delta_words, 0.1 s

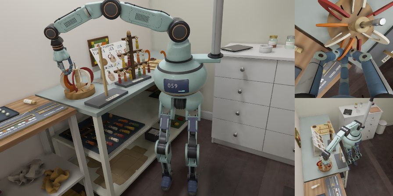R -515 352 1274, 4 98 17, 89 5 -45, 1, tips 0 -10 147, 6 5 146, -6 5 146. Base. Camera 1283, -3 40 92, 100 7 0

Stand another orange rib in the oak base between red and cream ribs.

R down 6 open 9t500517490i481487485m519487486 B500500500
